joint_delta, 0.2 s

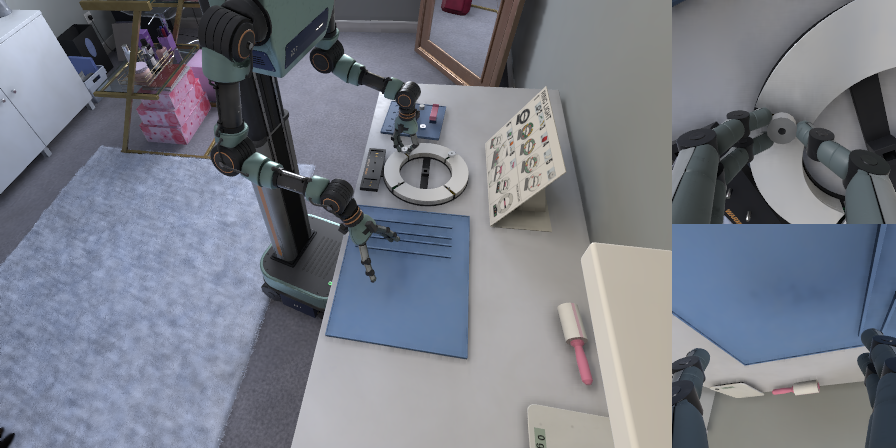R joints -13 10 101 9 -54 -88, 470 -290 137, 55 0 -83, 0 100 0, 126, tips 0 -75 146, 12 74 147, -12 74 147. L joints -14 4 93 5 -79 167, 324 263 47, 0 0 -100, 98 -22 0, 18, tips 0 18 146, 12 -18 147, -12 -16 147. Torso joints 880. Base. Camera 736 -923 1121, -35 54 -77, 89 46 -8

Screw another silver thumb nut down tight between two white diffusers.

Rt500500500i500500500m500500500 L500499499499501445484t500491497i500507498m500505498 B500500500
